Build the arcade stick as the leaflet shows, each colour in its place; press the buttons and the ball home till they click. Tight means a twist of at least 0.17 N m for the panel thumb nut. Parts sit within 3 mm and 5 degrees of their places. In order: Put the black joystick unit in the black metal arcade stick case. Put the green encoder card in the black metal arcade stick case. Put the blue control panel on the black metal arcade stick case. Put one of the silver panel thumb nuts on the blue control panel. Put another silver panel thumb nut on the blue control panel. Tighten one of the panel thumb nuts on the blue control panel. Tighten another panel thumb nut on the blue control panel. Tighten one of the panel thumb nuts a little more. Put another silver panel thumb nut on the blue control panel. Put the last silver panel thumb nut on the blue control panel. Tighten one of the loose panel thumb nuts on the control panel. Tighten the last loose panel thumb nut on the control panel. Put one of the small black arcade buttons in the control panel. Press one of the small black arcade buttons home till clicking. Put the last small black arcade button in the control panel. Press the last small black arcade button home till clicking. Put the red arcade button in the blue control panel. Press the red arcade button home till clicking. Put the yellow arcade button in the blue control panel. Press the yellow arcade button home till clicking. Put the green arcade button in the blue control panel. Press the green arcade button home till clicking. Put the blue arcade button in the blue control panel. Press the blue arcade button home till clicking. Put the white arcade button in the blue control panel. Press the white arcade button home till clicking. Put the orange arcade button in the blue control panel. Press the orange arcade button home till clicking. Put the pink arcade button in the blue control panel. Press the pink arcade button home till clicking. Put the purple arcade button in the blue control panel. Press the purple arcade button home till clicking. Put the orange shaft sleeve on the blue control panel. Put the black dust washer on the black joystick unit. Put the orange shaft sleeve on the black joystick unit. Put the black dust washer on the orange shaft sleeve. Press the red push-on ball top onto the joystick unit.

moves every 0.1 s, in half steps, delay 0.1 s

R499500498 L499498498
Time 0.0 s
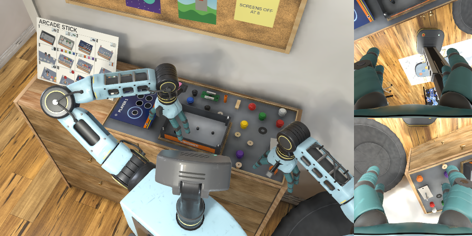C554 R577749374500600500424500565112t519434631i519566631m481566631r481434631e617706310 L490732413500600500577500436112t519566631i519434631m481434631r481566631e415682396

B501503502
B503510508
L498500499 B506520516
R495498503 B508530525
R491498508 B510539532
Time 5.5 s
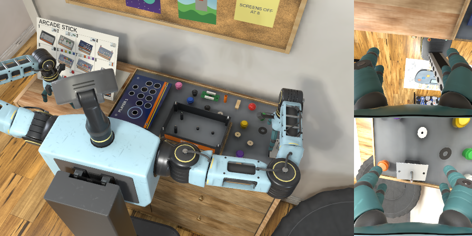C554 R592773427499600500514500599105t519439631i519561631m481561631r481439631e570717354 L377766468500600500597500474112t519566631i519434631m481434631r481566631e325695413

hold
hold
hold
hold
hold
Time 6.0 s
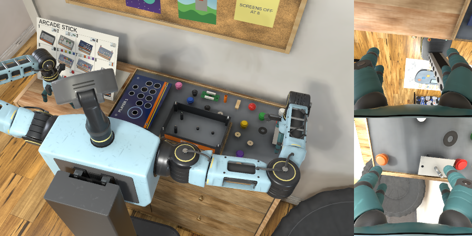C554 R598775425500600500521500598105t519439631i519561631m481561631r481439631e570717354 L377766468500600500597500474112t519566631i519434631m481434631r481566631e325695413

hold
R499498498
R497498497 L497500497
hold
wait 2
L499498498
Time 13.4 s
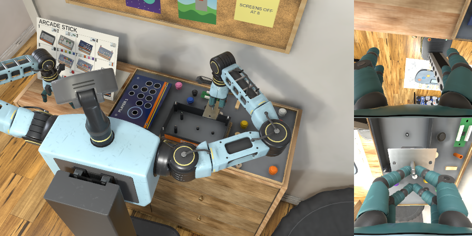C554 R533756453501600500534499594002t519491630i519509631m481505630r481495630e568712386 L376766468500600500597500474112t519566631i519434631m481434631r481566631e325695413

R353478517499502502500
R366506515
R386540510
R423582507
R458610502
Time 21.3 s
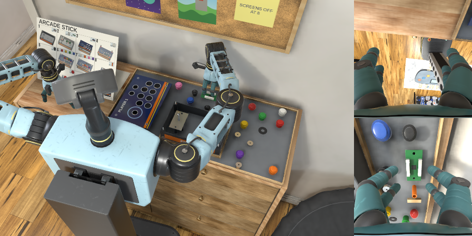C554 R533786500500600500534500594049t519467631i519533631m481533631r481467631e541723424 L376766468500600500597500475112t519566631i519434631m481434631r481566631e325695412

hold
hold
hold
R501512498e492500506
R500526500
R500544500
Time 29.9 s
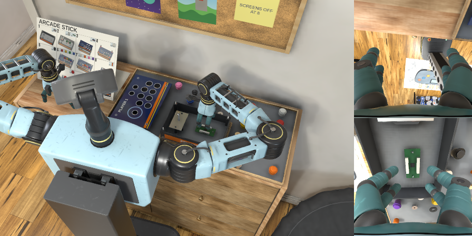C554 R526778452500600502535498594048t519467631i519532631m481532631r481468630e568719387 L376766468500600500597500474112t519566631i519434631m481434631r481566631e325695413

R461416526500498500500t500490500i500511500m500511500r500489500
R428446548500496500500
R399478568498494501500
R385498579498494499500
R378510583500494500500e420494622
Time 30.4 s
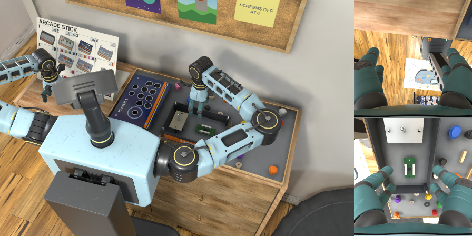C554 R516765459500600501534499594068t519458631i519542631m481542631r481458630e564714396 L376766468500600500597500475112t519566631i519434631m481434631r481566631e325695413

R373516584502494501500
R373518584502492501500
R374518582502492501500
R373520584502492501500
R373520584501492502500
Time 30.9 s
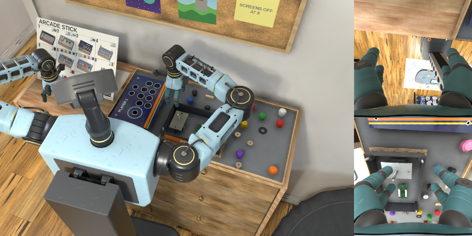C554 R492768475501600500529500596069t519458631i519542631m481543631r481457630e547714419 L376766468500600500597500474112t519566631i519434631m481434631r481566631e325695413

R375520586e364510573
R375520584504492501500e352506563
R381530580
R389538574504492501500
R420550553
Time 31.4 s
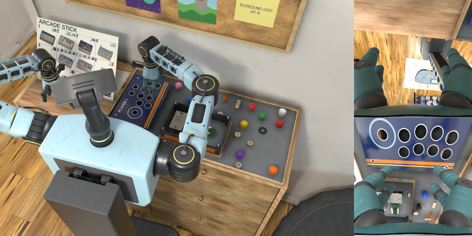C554 R468773492500600499525501597069t519458631i519543631m481543631r481457630e521716433 L376766468500600500597500474112t519566631i519434631m481434631r481566631e325695413

R451554531
R480542513
R494526505
hold
hold
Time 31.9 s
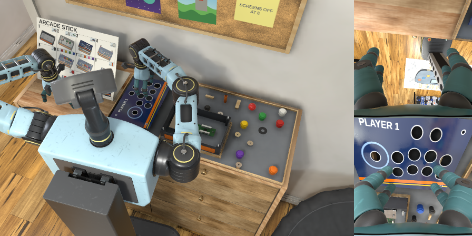C554 R459781498500600499523501597069t519458631i519543631m481543631r481457630e505720435 L376766468500600500597500474112t519566631i519434631m481434631r481566631e325695413

hold
hold
R501510496
R501524496
R501546496
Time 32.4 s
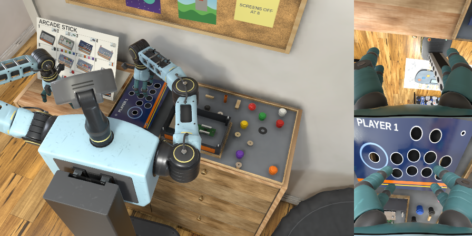C554 R459782498500600500523500597069t519458631i519543631m481543631r481457630e504721435 L376766468500600500597500475112t519566631i519434631m481434631r481566631e325695413

R501564496
R501572496
R503570497
R501558496
R501542496
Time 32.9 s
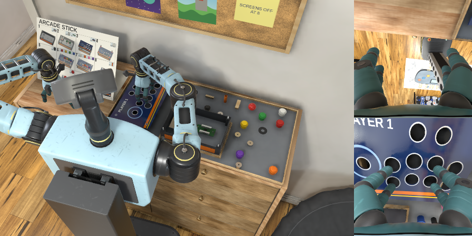C554 R459794498500600500523500597069t519458631i519543631m481543631r481457630e502727435 L376766468500600500597500475112t519566631i519434631m481434631r481566631e325695413

R501524496
hold
hold
Rt500506500i500493500m500494500r500507500
Rt500503500i500495500m500495500r500506500
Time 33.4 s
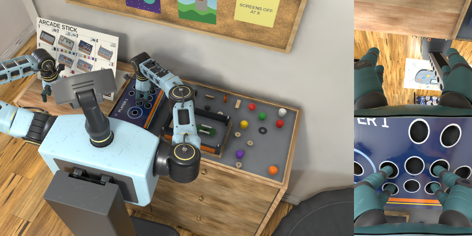C554 R459798498500600500523500597068t519458631i519542631m481543631r481457630e501730434 L376766468500600500597500474112t519566631i519434631m481434631r481566631e325695413

Rt500514499i500478498m500478498r500522498
Rt500505500i500495500m500495500r500506500
Rt500505500i500500501m500495500r500499500
Rt500506500i500490499m500490499r500511499
Rt500514497i500476494m500477494r500524495
Rt500522494i500464488m500466488r500536489
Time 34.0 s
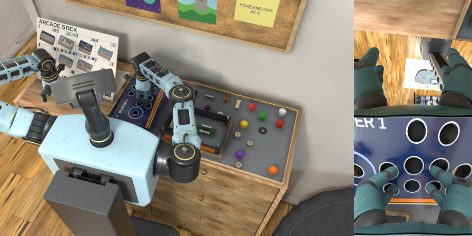C554 R459798498500600500523500597051t519468631i519535631m481532631r481465631e501730434 L376766468500600500597500475112t519566631i519434631m481434631r481566631e325695413

Rt500520495i500467490m500469489r500534490
Rt500517496i500471492m500472491r500530492
Rt500515497i500474493m500475493r500526493
Rt500513497i500476494m500477494r500524494
Rt500512498i500478495m500479495r500523495
Ri500479495r500522495
Rt500511498m500480495
Rr500521496
Ri500480496
hold
R504498495
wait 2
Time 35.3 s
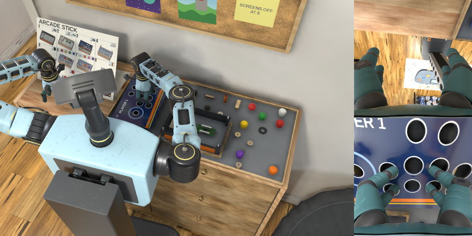C554 R459798498500600500523500597048t519469631i519533631m481531631r481466631e501730434 L376766468500600500597500475112t519566631i519434631m481434631r481566631e325695413

hold
hold
R501480496
R501460496e506476502
R501432496e512462503
R501414496e512452503
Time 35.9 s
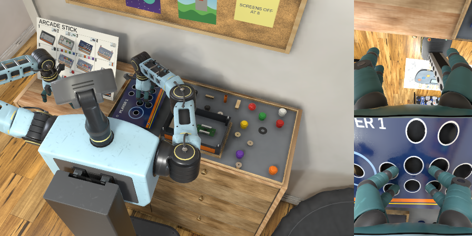C554 R459796498500600500523500597048t519469631i519533631m481531631r481466631e502729435 L376766468500600500597500474112t519566631i519434631m481434631r481566631e325695413

R504398495
R507394492500502500500
R521404479500514500500
R537420465500528500500
R553444453498540499500
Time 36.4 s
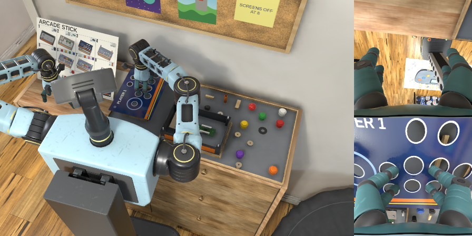C554 R460779497500600501524499597048t519469631i519533631m481531631r481466631e507719435 L376766468500600500597500474112t519566631i519434631m481434631r481566631e325694413

R566464444498546501500
R572480440498550501500e595490476
R572486440499552502500e591492473
R571488437498554499500e584490469
R571490437498554499500e582490464
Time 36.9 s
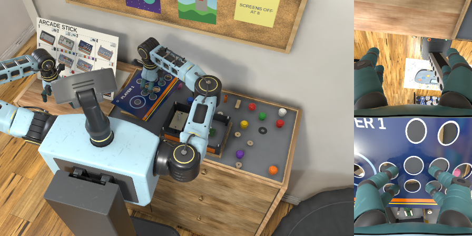C554 R471771488500600501551499586048t519469631i519533631m481531631r481466631e525716432 L376766468500600500597500475112t519566631i519434631m481434631r481566631e325694413

R571492437498554501500
R572492438498554501500
R572490438498554501500
R572490438498554501500
R572490440498552501500
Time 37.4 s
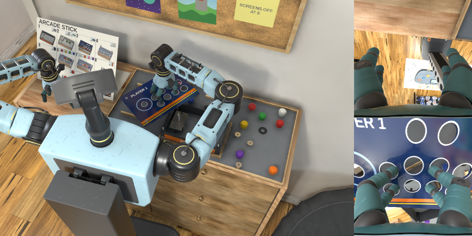C554 R484770477500600501578499563048t519469631i519533631m481531631r481466631e541714424 L376766468500600500597500475112t519566631i519434631m481434631r481566631e325695413

R572490440498552501500
R572490440498552499500
R572492438498554499500e558492436
R571492437498554499500
R570492439499554502500
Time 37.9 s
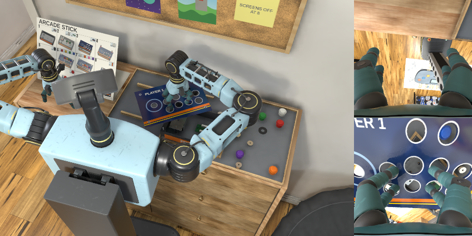C554 R498768466500600501594500533048t519469631i519533631m481531631r481466631e554714412 L376766468500600500597500475112t519566631i519434631m481434631r481566631e325695413

R570490439499554502500
R572492440499554502500
R572496440498554499500
R569506441498552499500
R556538450498542499500
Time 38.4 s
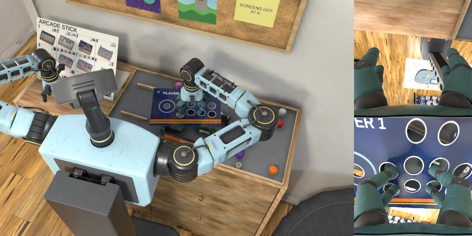C554 R511767455500600501600500498048t519469631i519533631m481531631r481466631e563714398 L376766468500600500597500475112t519566631i519434631m481434631r481566631e325695413

R542572462498532499500
R526584476
R512576487500510500500
R504548493
hold
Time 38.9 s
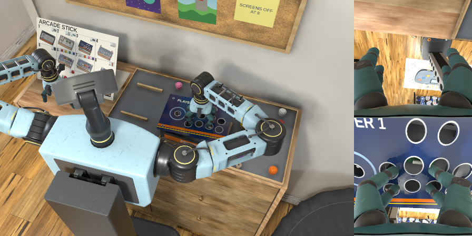C554 R519778448500600500598500478048t519469631i519533631m481531631r481466631e567718389 L376766468500600500597500475112t519566631i519434631m481434631r481566631e325695413

hold
hold
hold
R501498498
hold
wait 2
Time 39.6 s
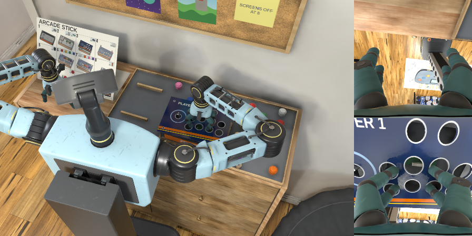C554 R519781448500600501597500477048t519469631i519533631m481531631r481466631e568719388 L376766468500600500597500474112t519566631i519434631m481434631r481566631e325695413

R498498499
hold
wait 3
R501500498499504502500
R500500500499508502500
R499504502501510502500
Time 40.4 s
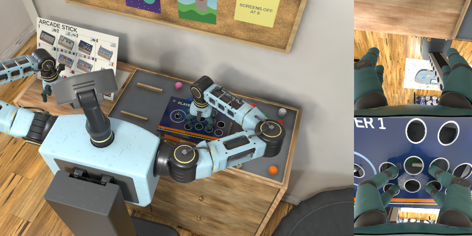C554 R519781448500600500597500476048t519469631i519533631m481531631r481466631e567719389 L376766468500600500597500475112t519566631i519434631m481434631r481566631e325695413

R500506500
R498510499502506501500e499496504
R499512498
R499514498
R501514498
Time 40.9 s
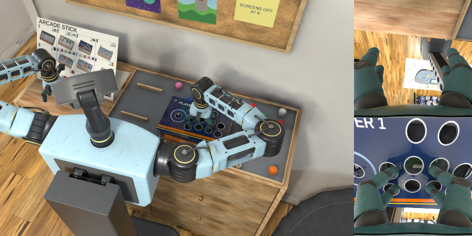C554 R519783449500600501596501472048t519469631i519533631m481531631r481466631e567719389 L376766468500600500597500475112t519566631i519434631m481434631r481566631e325695413

R501514498
R501498498
hold
hold
hold
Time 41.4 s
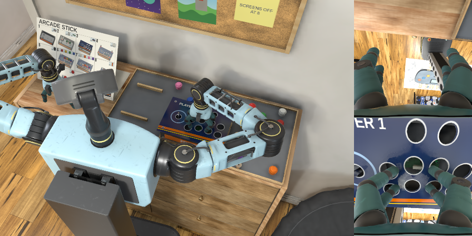C554 R519784449500600501596501472049t519469631i519533631m481531631r481466631e567719389 L376766468500600500597500475112t519566631i519434631m481434631r481566631e325695413

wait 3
R501500498
R499506498
R499510496
R499514496500498500500
R501514496
